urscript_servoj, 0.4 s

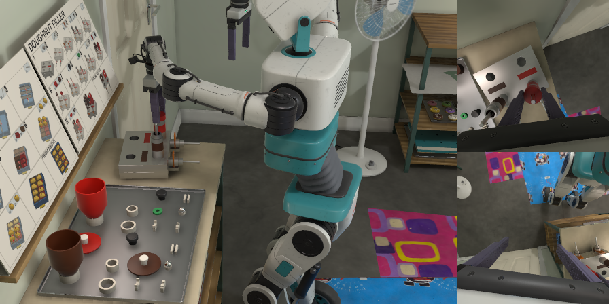R joints -13 130 25 109 -51 84 -150, 382 -336 297, 0 0 -100, 0 100 0, 128. L joints 94 -1 -92 53 95 -91 -120, 552 -14 148, -1 0 -100, 11 -99 0, 45. Torso joints 353. Base. Camera -351 1618 1128, 31 -79 -52, -93 -37 1
servoj([-0.2282, 2.2723, 0.4279, 1.8973, -0.8870, 1.4662, -2.6159]) # right
rq_move(0) # right
servoj([1.6433, -0.0163, -1.6030, 0.9168, 1.6564, -1.5901, -2.0943]) # left
rq_move(166) # left
set_torso([0.353])
set_base([0.000, 0.000, 0.0000])

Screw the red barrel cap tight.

servoj([-0.2268, 2.2727, 0.4285, 1.8962, -0.8856, 1.4683, -2.6166]) # right
servoj([1.6301, -0.0248, -1.5744, 0.9007, 1.6332, -1.6135, -2.7412]) # left
rq_move(144) # left
set_base([0.000, 0.000, 0.0001])
